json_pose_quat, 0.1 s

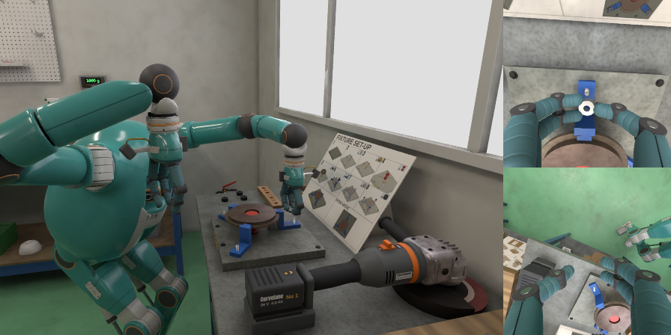R 405 -368 220, 0 0 -100, -82 57 0, 37, tips 0 -28 145, 12 27 146, -12 27 146. L 608 -17 74, -1 0 -100, 48 -88 0, 13, tips 0 17 129, 12 -14 131, -12 -13 131. Base. Camera 730 -902 455, -26 93 -26, 96 27 -1
{"right": {"position": [0.405, -0.368, 0.220], "rotation": [0.001, 0.462, -0.887, 0.002], "gripper": 0.037, "thumb": [0.000, -0.028, 0.145], "index": [0.012, 0.027, 0.146], "middle": [-0.012, 0.027, 0.146]}, "left": {"position": [0.608, -0.017, 0.074], "rotation": [0.000, -0.969, -0.248, 0.003], "gripper": 0.013, "thumb": [0.000, 0.017, 0.129], "index": [0.012, -0.014, 0.131], "middle": [-0.012, -0.013, 0.131]}, "base": [0.000, 0.000, 0.000]}

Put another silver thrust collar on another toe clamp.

{"right": {"position": [0.405, -0.368, 0.221], "thumb": [0.000, -0.027, 0.145], "middle": [-0.012, 0.026, 0.146]}, "left": {"position": [0.608, -0.017, 0.072], "rotation": [0.000, -0.969, -0.247, 0.003], "gripper": 0.000, "thumb": [0.000, 0.011, 0.127], "index": [0.012, -0.006, 0.127], "middle": [-0.012, -0.006, 0.127]}}
